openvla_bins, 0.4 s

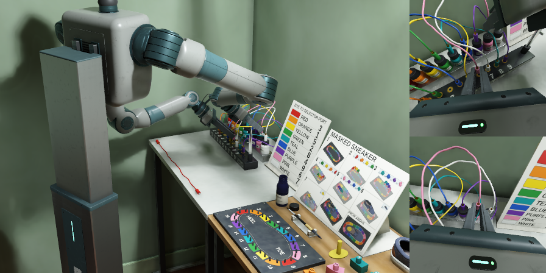R 245 -36 2289, 70 51 51, 37 36 -86, 12. L 125 -8 2366, 75 62 24, -3 39 -92, 12. Base. Camera 1813, -1 -92 -39

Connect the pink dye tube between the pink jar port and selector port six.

128 137 133 128 128 128 1 128 137 132 128 128 129 1 128 128 128
